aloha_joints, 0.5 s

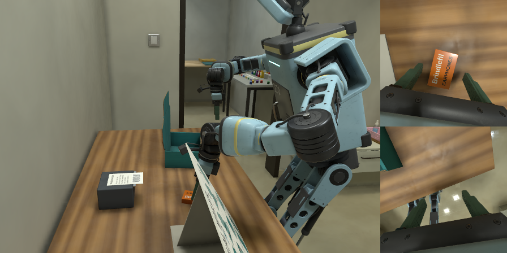R joints 86 62 -80 130 79 -90 67, 342 -258 912, -7 1 -100, 0 -100 -1, 79. L joints 73 66 -79 116 57 -67 46, 434 325 824, 24 -3 -97, -15 -99 -1, 89. Torso joints 463. Base. Camera 442 1159 1333, 2 -94 -33, -100 -3 2
[1.274, 1.151, -1.379, 2.019, 0.987, -1.166, 0.799, 0.81, 1.498, 1.083, -1.395, 2.275, 1.373, -1.571, 1.172, 0.71, 0.463, 0.000, 0.000, 0.000]

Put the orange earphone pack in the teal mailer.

[1.228, 1.128, -1.394, 1.963, 0.944, -1.108, 0.789, 0.76, 1.498, 1.083, -1.395, 2.275, 1.373, -1.571, 1.172, 0.71, 0.463, 0.000, 0.000, 0.000]
